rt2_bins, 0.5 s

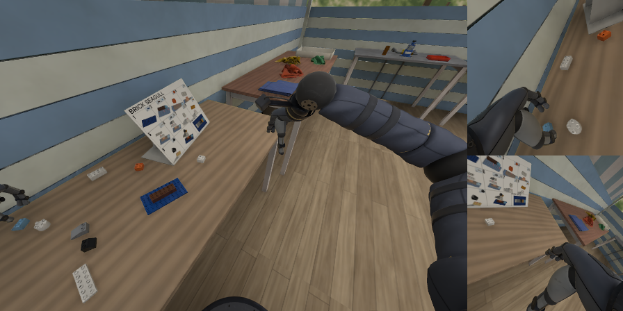R 547 -195 242, 0 0 -100, 100 0 0, 96, tips 15 -12 123, 21 106 124, 4 106 125, -13 107 122, -28 104 102. L 476 644 89, -3 -1 -100, -98 -18 3, 44, tips 15 -17 125, 23 -76 125, 7 -76 125, -10 -40 66, -22 -39 59. Base. Camera 133 -9 561, 74 -8 -67, -11 -99 0

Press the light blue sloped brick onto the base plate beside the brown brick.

0 128 128 128 128 128 128 0 128 128 128 128 128 128 128 128 128 128 128 128 128 128 128 125 161 109 130 122 112 138 128 128 128 128 128 128 128 128 128 128 128 128 128 128 128 128 128 128
